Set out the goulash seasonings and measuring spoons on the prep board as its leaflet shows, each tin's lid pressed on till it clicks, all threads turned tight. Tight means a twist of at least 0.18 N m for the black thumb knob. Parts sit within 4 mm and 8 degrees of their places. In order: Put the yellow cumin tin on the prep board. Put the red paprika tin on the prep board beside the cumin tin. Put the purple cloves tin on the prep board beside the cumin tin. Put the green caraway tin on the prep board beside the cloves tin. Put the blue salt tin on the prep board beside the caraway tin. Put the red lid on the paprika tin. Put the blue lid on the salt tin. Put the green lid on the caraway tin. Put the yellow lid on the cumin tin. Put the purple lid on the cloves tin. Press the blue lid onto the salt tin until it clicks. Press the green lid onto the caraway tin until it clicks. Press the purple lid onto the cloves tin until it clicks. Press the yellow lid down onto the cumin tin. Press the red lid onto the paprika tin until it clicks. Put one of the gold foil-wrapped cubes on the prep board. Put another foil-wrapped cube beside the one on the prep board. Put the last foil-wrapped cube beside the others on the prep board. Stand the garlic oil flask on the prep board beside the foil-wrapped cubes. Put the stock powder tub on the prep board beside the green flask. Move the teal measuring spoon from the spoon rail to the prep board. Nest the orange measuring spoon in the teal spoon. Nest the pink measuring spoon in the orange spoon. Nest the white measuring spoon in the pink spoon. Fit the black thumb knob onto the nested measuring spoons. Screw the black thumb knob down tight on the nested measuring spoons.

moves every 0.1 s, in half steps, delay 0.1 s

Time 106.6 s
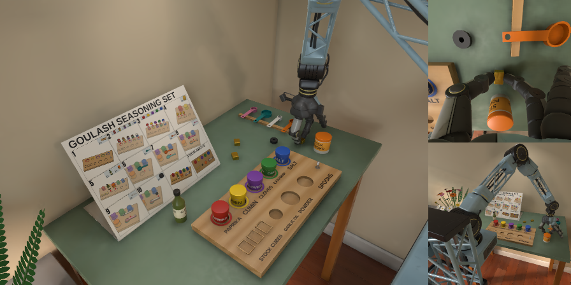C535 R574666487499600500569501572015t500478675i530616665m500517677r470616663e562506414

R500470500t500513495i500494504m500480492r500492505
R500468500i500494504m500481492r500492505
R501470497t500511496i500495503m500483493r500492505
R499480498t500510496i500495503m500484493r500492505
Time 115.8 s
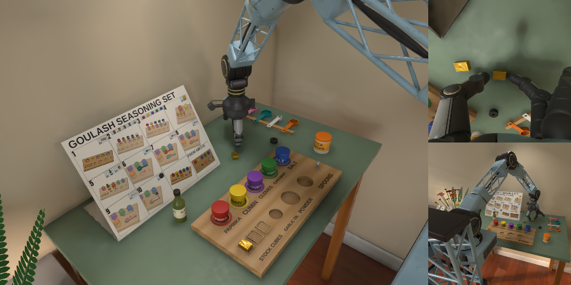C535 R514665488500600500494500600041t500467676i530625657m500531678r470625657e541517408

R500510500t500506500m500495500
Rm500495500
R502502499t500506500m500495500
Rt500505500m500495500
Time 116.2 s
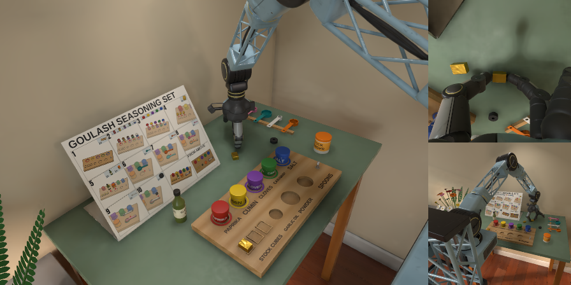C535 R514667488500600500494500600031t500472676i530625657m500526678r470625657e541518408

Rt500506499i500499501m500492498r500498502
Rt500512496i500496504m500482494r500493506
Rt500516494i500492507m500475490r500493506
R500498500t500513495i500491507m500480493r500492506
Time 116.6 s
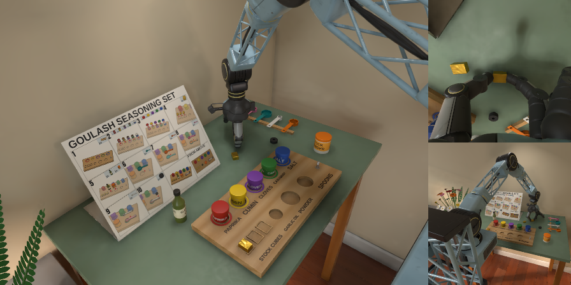C535 R514667488500600500494500600024t500476676i530621660m500522677r470620661e541518408

R500492500t500512496i500492506m500483494r500492506
R500484500t500510497i500492506m500485495r500492506
R500474500t500509497i500492505m500487495r500492505
R500468500t500508498i500492505m500488496r500492505
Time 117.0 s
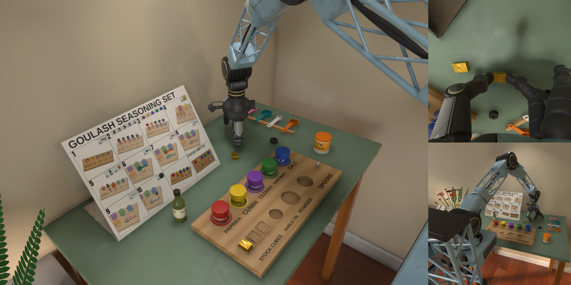C535 R514664488500600500494500600024t500476675i530611668m500523678r470610668e541516407

R500468500i500493504r500492505
R500470500i500492504r500492505
R500480500t500508498i500492504m500489497r500492504
Rt500507498i500493504m500490497
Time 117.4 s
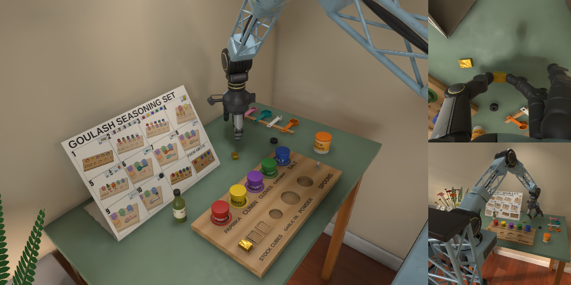C535 R514658488500600500494500600024t500475676i530601673m500523678r470601674e542512405

R500502500500500500500i500494503r500496502
Rt500506498m500491497r500496502
R500498496500502500500t500505499i500498500m500493498r500498501
R500484479502512499500t500504499i500501499r500501499
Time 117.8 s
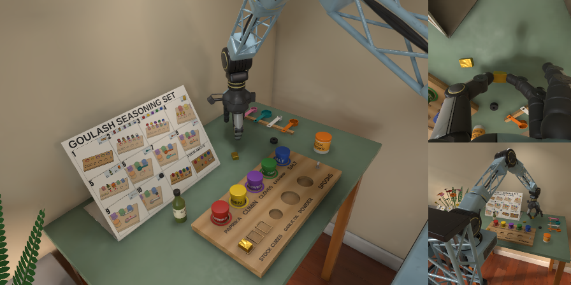C535 R514658488500600500495500600024t500476676i530595676m500523678r470596676e542512405

R501474461502524499500i500504498m500493498r500503498
R502472435501538497500i500505498m500494498r500505498
R504478417500550496500i500505498r500505498
R502484405502556495500i500505498r500504498
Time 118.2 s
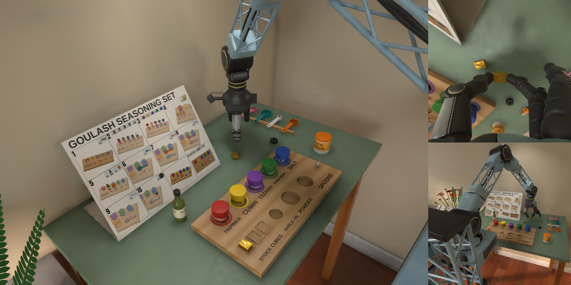C535 R515653475502600501522499598025t500475676i530600674m500524678r470601674e538503394

R503486400502560495500i500504498r500503498e455464415
R505484399499560494500
R504484401499560494500i500499500m500493498r500501500
R504484401497560495500
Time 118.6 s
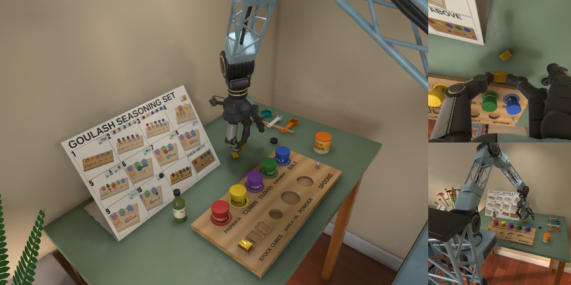C535 R516649453505600500562497578025t500475676i530603672m500524678r470604672e530495376

R503484400497560495500r500498501
R505486399496560493500r500499500
R505486399496560493500
R505488399494560494500
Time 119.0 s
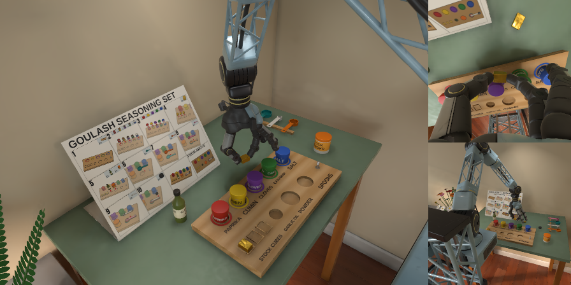C535 R517646431508600496590495542025t500475676i530602673m500524678r470602673e526489360

R505490399495560496500
R506496400495560496500
R505500399493560495500
R506504400492560498500
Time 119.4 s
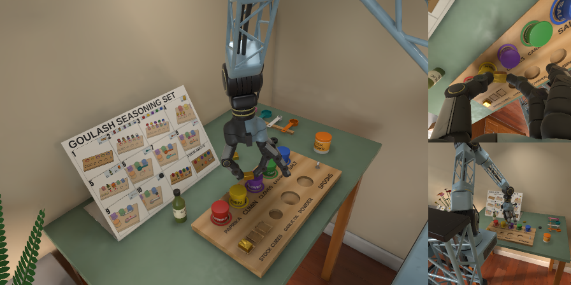C535 R518645409507599489600493498025t500475676i530602673m500524678r470603672e525485346

R504508401492558498500
R504512401492558498500e494494453
R504516404492556498500
R503524416493550499500
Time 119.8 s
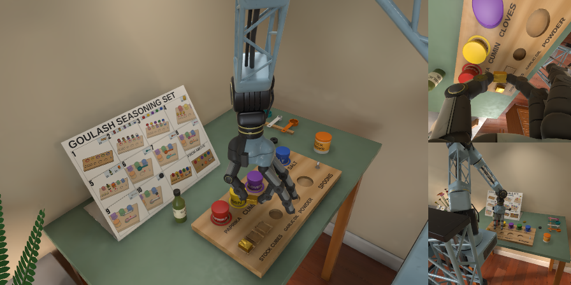C535 R518647388501598482589491456025t500475676i530602673m500524678r470603672e524483336

R505530431493542499500
R504536454496530500500
R500536472497518499500
R500522488
